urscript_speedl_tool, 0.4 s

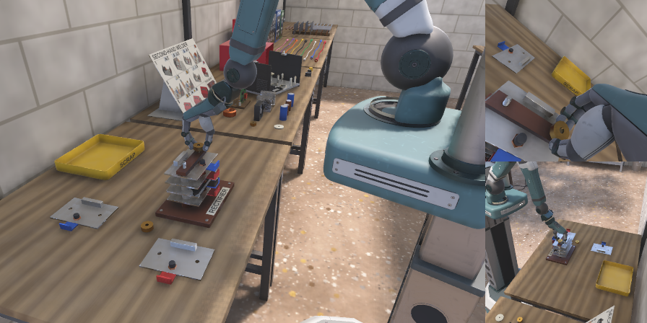R -110 404 806, 0 100 0, -90 0 44, 22, tips 15 25 123, 24 62 125, 6 61 124. Base. Camera 552, 1 49 87, 100 -2 0

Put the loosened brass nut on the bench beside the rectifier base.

speedl(in_tool([-0.010, -0.004, -0.048, 0.00, -0.01, 0.03]), a=5)
rq_move(239)
set_thumb([0.000, 0.000, 0.000])
set_index([0.000, 0.000, 0.000])
set_middle([0.000, 0.000, 0.000])
set_base([0.000, 0.000, 0.000])
